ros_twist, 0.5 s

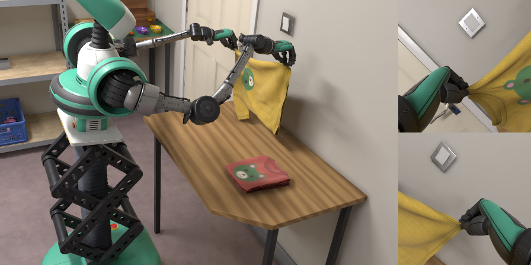R 742 -158 1165, 51 -1 -86, 85 19 50, 0, tips 13 45 124, 22 51 126, 2 52 127, -12 47 122, -28 49 109. L 739 237 1088, 61 1 -79, -79 10 -61, 0, tips 14 -46 123, 22 -52 126, 3 -45 123, -13 -47 122, -28 -49 110. Base. Camera -309 -1483 1799, 39 76 -51, 90 -43 5

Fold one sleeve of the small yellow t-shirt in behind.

right_twist: {linear: {x: 0.042, y: -0.002, z: 0.045}, angular: {x: 0.01, y: -0.04, z: 0.00}}
right_gripper: {position: 0.000}
right_thumb: {thumb_x: 0.000, thumb_y: 0.000, thumb_z: 0.000}
right_index: {index_x: 0.000, index_y: 0.000, index_z: 0.000}
right_middle: {middle_x: 0.000, middle_y: 0.000, middle_z: 0.000}
right_ring: {ring_x: 0.000, ring_y: 0.000, ring_z: 0.000}
right_little: {little_x: 0.000, little_y: 0.000, little_z: 0.000}
left_twist: {linear: {x: 0.042, y: 0.003, z: 0.047}, angular: {x: 0.00, y: 0.00, z: 0.00}}
left_gripper: {position: 0.000}
left_thumb: {thumb_x: 0.000, thumb_y: 0.000, thumb_z: 0.000}
left_index: {index_x: 0.000, index_y: 0.000, index_z: 0.000}
left_middle: {middle_x: 0.000, middle_y: 0.000, middle_z: 0.000}
left_ring: {ring_x: 0.000, ring_y: 0.000, ring_z: 0.000}
left_little: {little_x: 0.000, little_y: 0.000, little_z: 0.000}
cmd_vel: {linear: {x: 0.000, y: 0.000}, angular: {z: 0.000}}
